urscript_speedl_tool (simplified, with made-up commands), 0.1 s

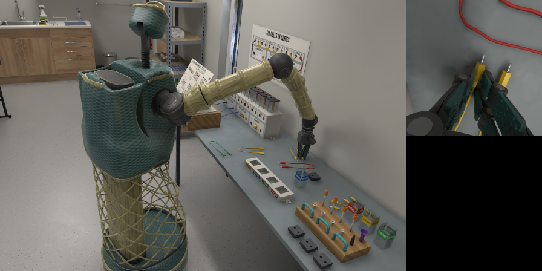R 641 938 1594, 0 100 -3, -100 0 -4, 12. Base. Camera 957, 2 46 89, 100 -5 0

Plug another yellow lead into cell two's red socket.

speedl(in_tool([0.000, 0.004, -0.175, 0.00, 0.00, 0.00]), a=5)
rq_move(241)
set_base([0.001, 0.000, 0.01])
